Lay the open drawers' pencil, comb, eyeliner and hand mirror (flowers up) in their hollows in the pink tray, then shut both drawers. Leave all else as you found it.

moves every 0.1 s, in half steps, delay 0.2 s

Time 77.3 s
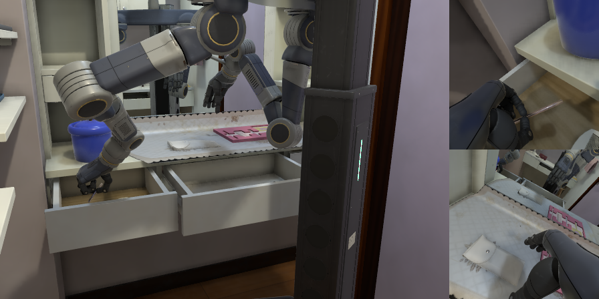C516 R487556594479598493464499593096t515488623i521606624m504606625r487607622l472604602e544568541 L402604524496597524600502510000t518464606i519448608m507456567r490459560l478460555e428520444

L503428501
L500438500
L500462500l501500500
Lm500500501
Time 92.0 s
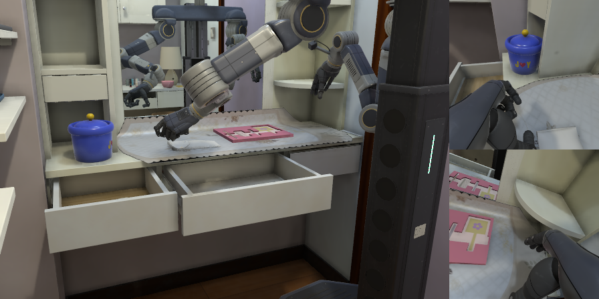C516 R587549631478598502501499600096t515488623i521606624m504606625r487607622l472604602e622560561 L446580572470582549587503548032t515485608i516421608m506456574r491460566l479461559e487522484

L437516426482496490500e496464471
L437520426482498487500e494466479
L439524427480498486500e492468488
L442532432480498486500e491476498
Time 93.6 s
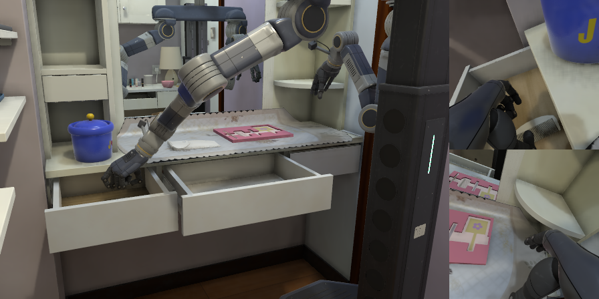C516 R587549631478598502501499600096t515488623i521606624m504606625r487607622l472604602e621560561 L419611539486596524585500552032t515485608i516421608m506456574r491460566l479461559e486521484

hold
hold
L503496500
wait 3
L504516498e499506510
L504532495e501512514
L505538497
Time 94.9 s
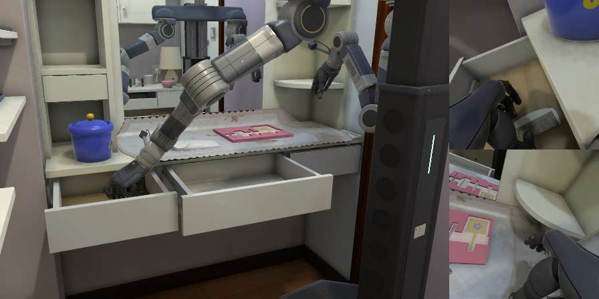C516 R587549631478598502501499600096t515488623i521606624m504606625r487607622l472604602e621561561 L420621538486596524586500552032t515485608i516421608m506456574r491460566l479461559e487526488

L505518507
hold
L503500500
hold
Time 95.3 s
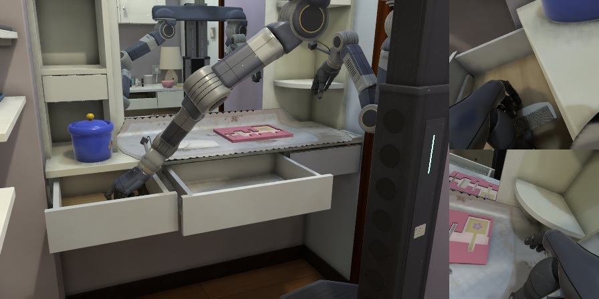C516 R587549631478598502501499600096t515488623i521606624m504606625r487607622l472604602e621561561 L420625539486596524585500552032t515485608i516421608m506456574r491460566l479461559e488529491

hold
L502500501
L502500504
L502502507
L502504501
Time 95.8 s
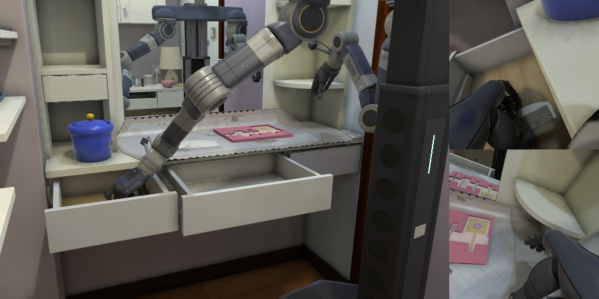C516 R587549631478598502501499600096t515488623i521606624m504606625r487607622l472604602e621561561 L420626540486596524585500552032t515485608i516421608m506456574r491460566l479461559e488529492

L503504500
L503504500
L502506501
L502508501e497498513
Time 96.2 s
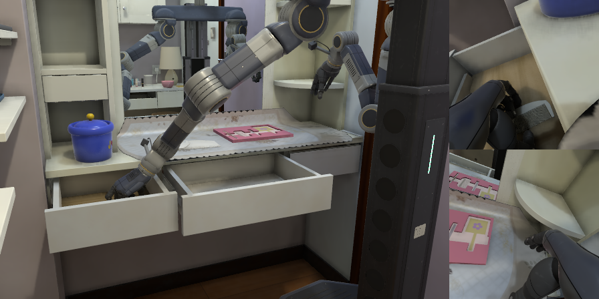C516 R587549631478598502501499600096t515488623i521606624m504606625r487607622l472604602e621561561 L420627540486596524585500552031t515485607i516421608m506456574r491460566l479461559e488530493

L501498498e500500500
Lt501501501
hold
hold
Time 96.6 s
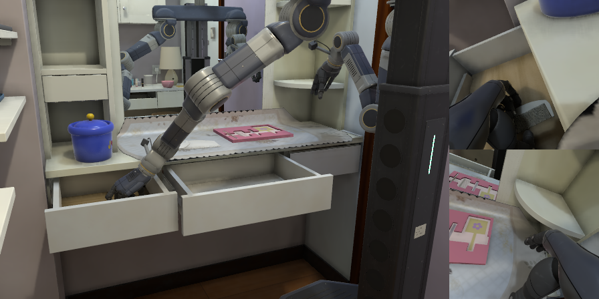C516 R587549631478598501501499600096t515488623i521606624m504606625r487607622l472604602e621561561 L420627540486596524585500552032t516485607i516421608m506456574r491460566l479461559e488530493

L502498501
hold
Lt500495499i500505499
hold
hold
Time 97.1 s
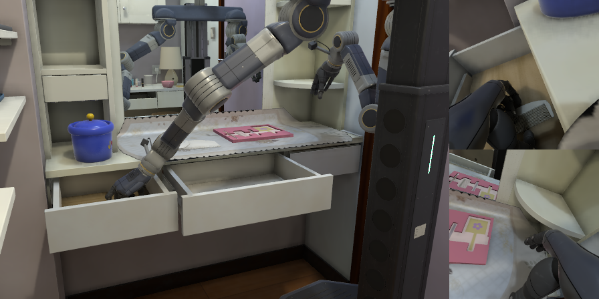C516 R587549631478598502501499600096t515488623i521606624m504606625r487607622l472604602e621560561 L420627540486596524585500552032t516485608i516421608m506456574r491460566l479461559e488530493

Lt501496499i501505500
Li501505500
Lt500499500i500502500
Lt499498499i500503498m500500499
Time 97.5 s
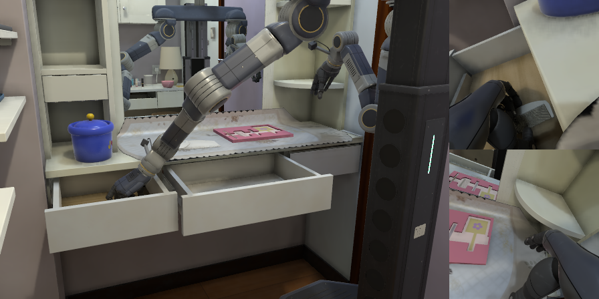C516 R587549631478598502501499600096t515488623i521606624m504606625r487607622l472604602e621560561 L420627540486596524585500552023t517480607i517427608m506456574r491460566l479461559e488530493

L501500498t500493498i501508497m501500497r500500498l500500498
Lt501488497i502511496r500500497
Lm500500497l501500497
Lt501487496i502512496m500500497r500500497
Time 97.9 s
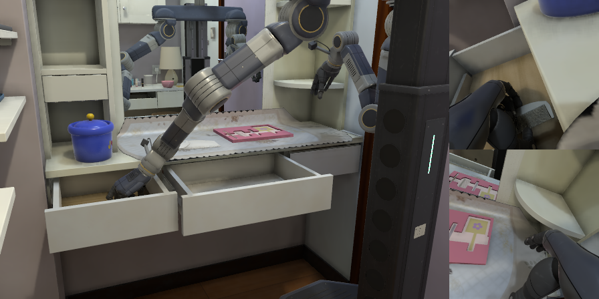C516 R587549631478598502501499600096t515488623i521606624m504606625r487607622l472604602e621560561 L420627540486596524585500552023t516480607i517428607m507456572r491460564l479461558e488530493

Lm500500497r500500497l501499498
Lm500500497l500500498
Lm500500497r499500497l500500498
hold
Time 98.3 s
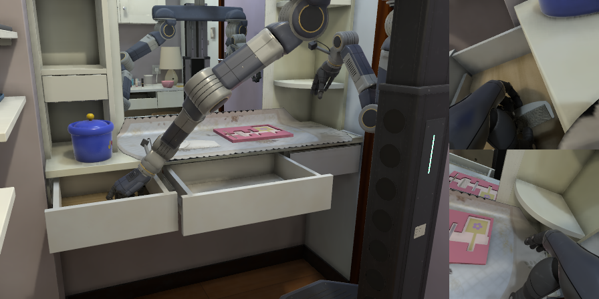C516 R587549631478598502501499600096t515488623i521606624m504606625r487607622l472604602e621560561 L420627540486596524585500552023t516480607i517428607m506456568r491460561l479460555e488530493

L501494498m500500497r500499497l500499498
L501484496
L499468489
L500458484m500499498r499499499l500499499
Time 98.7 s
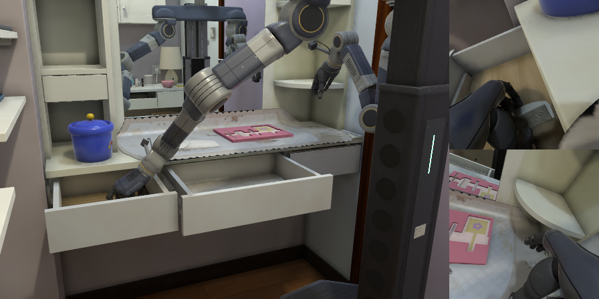C516 R587549631478598502501499600096t515488623i521606624m504606625r487607622l472604602e621560561 L420626540486596524585500552023t516480607i517428607m506456565r490460558l479460553e488530492

L499448483
L497438479e491464461
L495430475r500498499l500499499e491454458
L496424473e496452455
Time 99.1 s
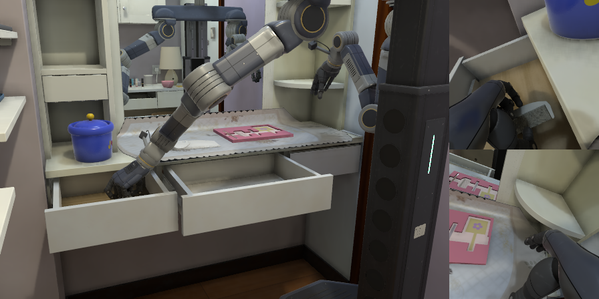C516 R587549631478598502501499600096t515488623i521606624m504606625r487607622l472604602e621561561 L419615536485596524585500552024t516480607i517428608m506455563r490459557l478459552e488524483

L498418472e499452455
L498420472e501454459
L496426473e501454464
L497430476
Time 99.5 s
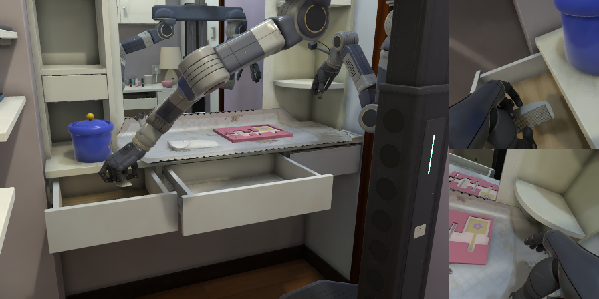C516 R587549631478598502501499600096t515488623i521606624m504606625r487607622l472604602e621561561 L418598530485596524585500552024t516480607i517428608m506455563r490457556l478458551e487513473

L497446482
L499474492
L501492498
hold
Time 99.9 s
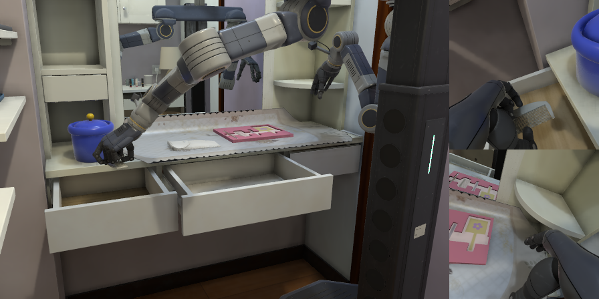C516 R587549631478598502501499600096t515488623i521606624m504606625r487607622l472604602e621561561 L417587526486596524585500552024t516480607i517428608m506455563r490457556l478458551e488507468

hold
L523492519505502504500
L545484543510502506500e507508495
L559478558513502509500e508514497
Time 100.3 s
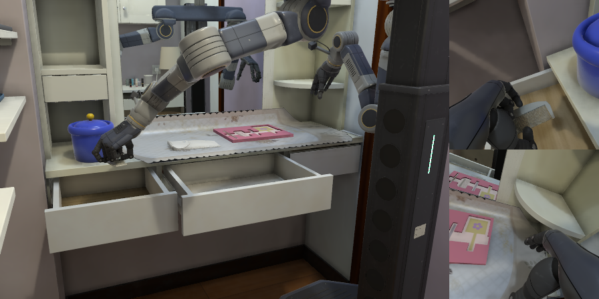C516 R587549631478598502501499600096t515488623i521606624m504606625r487607622l472604602e621561561 L418586527485596524586500552024t516480607i517428608m506455563r490457556l478458551e489507467

L566476564515502510500e510524498
L572476569517502511500e510532503
L574476574518502513500e507534511
L575476575517504511500e504536520
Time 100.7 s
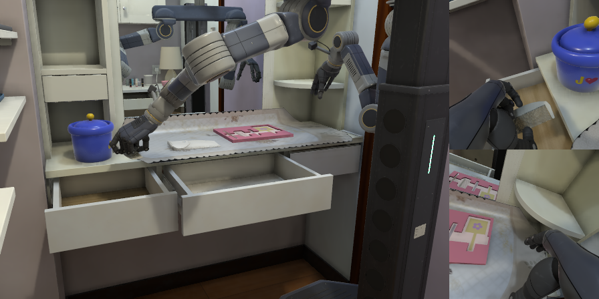C516 R587549631478598501501499600096t515488623i521606624m504606625r487607622l472604602e621561561 L430582540479592534586501550024t516480607i517428608m506455563r490457556l478458551e491512467

L575478575515504510500e501540527
L574480576515504507500e497540537
L574482576515504505500e494538544
L573484578512504502500e491536553
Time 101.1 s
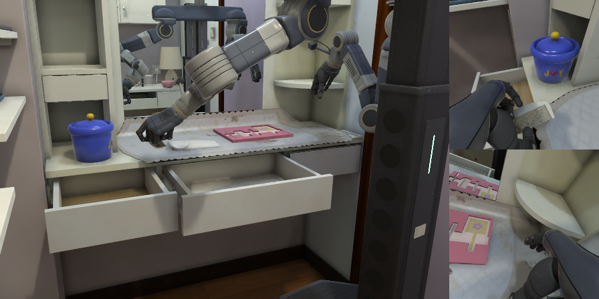C516 R587549631478598502501499600096t515488623i521606624m504606625r487607622l472604602e621561561 L446577558473585545587502548024t516480607i517428608m506455563r490457556l478458551e491520473

L573488578510504498500e491536560
L574492576510506495500e494534566
L574494576508506494500e496534570
L573496578505508491500e498532577
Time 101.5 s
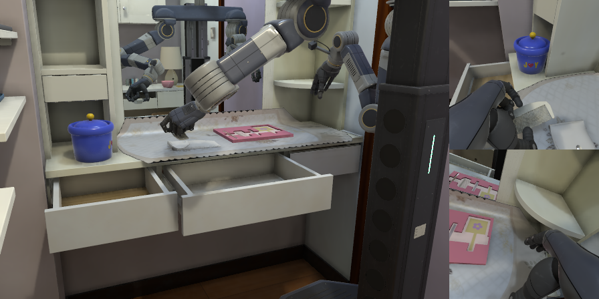C516 R587549631478598502501499600096t515488623i521606624m504606625r487607622l472604602e622560561 L462574575474580553589498546024t516480607i517428608m506455563r490457556l478458551e489528486

L572500579503508490500e499528581
L572502579499506492500e503522592
L572502579495506493500e505516602
L573504581491506495500e510510611
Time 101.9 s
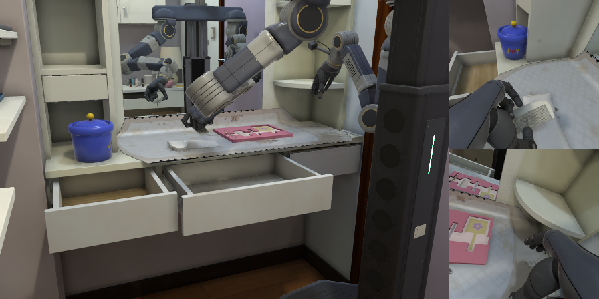C516 R587549631478598502501499600096t515488623i521606624m504606625r487607622l472604602e621560561 L480574595483581557591490541024t516480607i517428608m506455563r490457556l478458551e489534504

L573506581485504495500e518502621
L573508581480502499500e529490630
L573510581476502501500e541480634
L573512581472502502500e552472633
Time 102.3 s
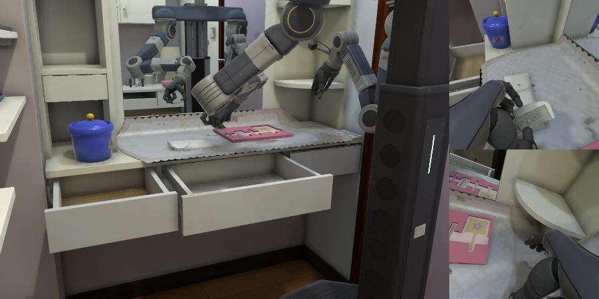C516 R587549631478598502501499600096t515488623i521606624m504606625r487607622l472604602e621560561 L494575611487586550592491539024t516480607i517428608m506455563r490457556l478458551e493534531

L570512578469502502500
L564512573469502502500
L556514564475502502500
L543518555480502502500
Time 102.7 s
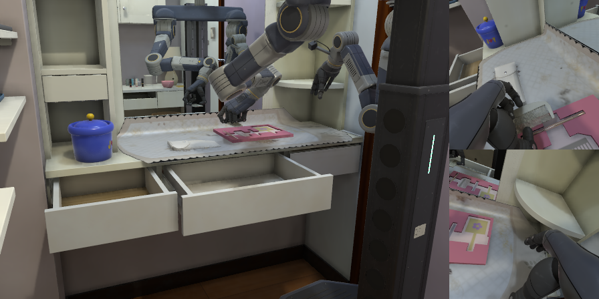C516 R587549631478598502501499600096t515488623i521606624m504606625r487607622l472604602e621561561 L509579628486595529592501540024t516480607i517428608m506455563r490457556l478458551e507528559

L529526546485502503500
L512530532492500501500
L499530520
L494518508
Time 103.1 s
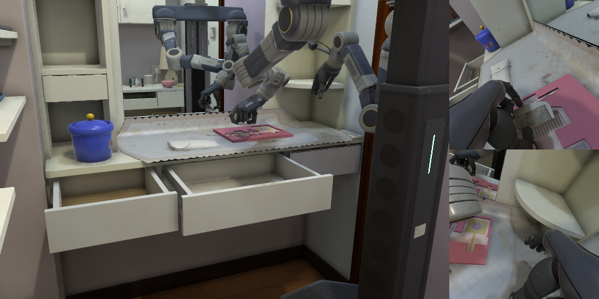C516 R588549631478598502501499600096t515488623i521606624m504606625r487607622l472604602e621561561 L517585640485598514592508538024t516480607i517428608m506455563r490457556l478458551e523523571

hold
hold
hold
hold
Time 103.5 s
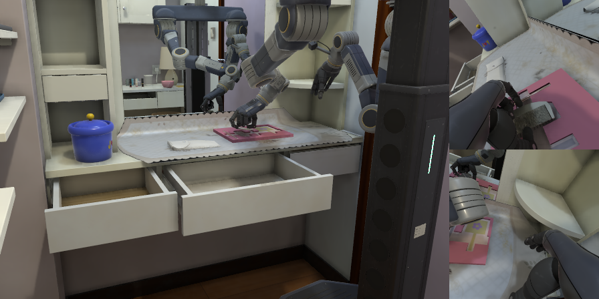C516 R588549631478598501501499600096t515488623i521606624m504606625r487607622l472604602e621561561 L516587641486598515592508538024t516480607i517428608m506455563r490457556l478458551e525523572

hold
L500500497
hold
L498500499
hold
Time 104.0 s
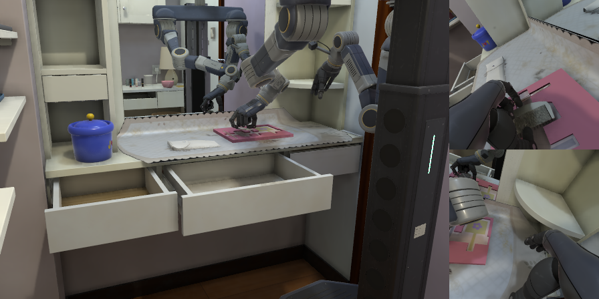C516 R588549631478598501501499600096t515488623i521606624m504606625r487607622l472604602e621561561 L516588641486598515592508538024t516480607i517428608m506455563r490457556l478458551e525523572

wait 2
L500500497
L498502499500498500500
L496506499
L498508499
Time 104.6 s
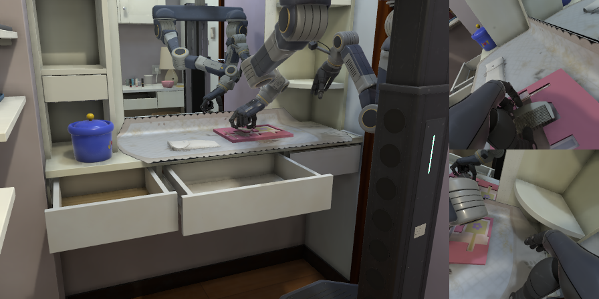C516 R588549631478598501501499600096t515488623i521606624m504606625r487607622l472604602e621561561 L516588641485598515592508539024t516480607i517428608m506455563r490457556l478458551e526523572

L500508497
L501506498
L500504500502500501500
L499504502503500503500
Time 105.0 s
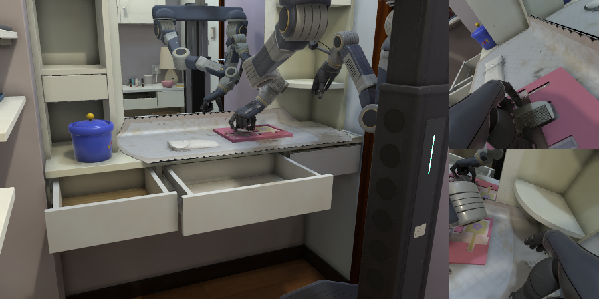C516 R588549631478598501501499600096t515488623i521606624m504606625r487607622l472604602e621561561 L515590641485598515592508539024t516480607i517428608m506455563r490457556l478458551e527524572

L497502500505500504500
L498502499508500506500
L500504497510500506500
L501504496510500503500t502487495
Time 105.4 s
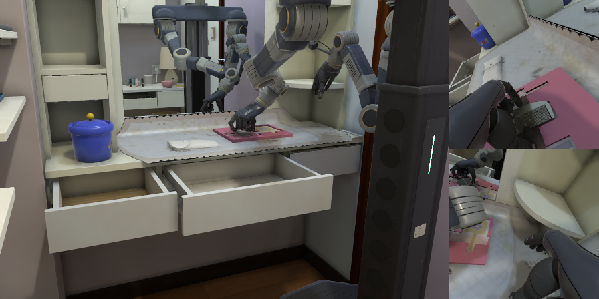C516 R588549631478598501501499600096t515488623i521606624m504606625r487607622l472604602e621561561 L515591642483597517591509540024t516480607i517428608m506455563r490457556l478458551e527525572

L501502496509500502500
L501502498505500497500e490498497
L503502500504500493500
L501502498505500491500
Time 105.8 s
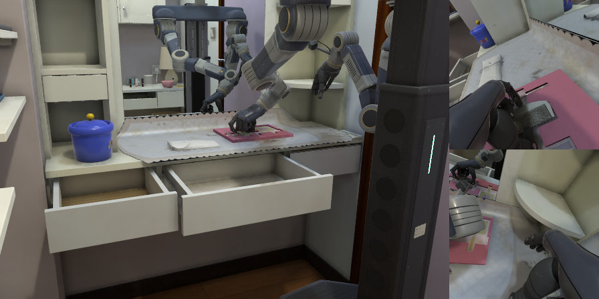C516 R588549631478598501501499600096t515488623i521606624m504606625r487607622l472604602e621561561 L515592642482595524591508540023t518479607i517427608m506455563r490457556l478458551e525526570

L500504497504500493500
L500506497
L501506498
L501498498
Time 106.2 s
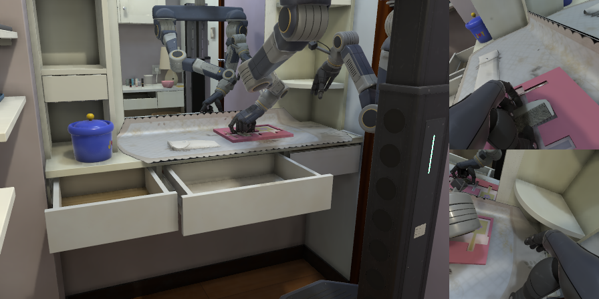C516 R588549631478598501501499600096t515488623i521606624m504606625r487607622l472604602e621561561 L515593642486595526592503540024t518479607i517427608m506455563r490457556l478458551e523526569

hold
hold
hold
hold
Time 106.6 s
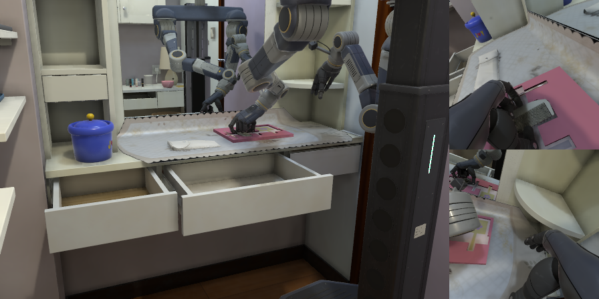C516 R588549631478598501501499600096t515488623i521606624m504606625r487607622l472604602e621561561 L515593643486596526592503540023t518479606i517427608m506455563r490457556l478458551e523526569

L500500497t499488496
hold
L500498497
L500496497
L501494498
L503494500
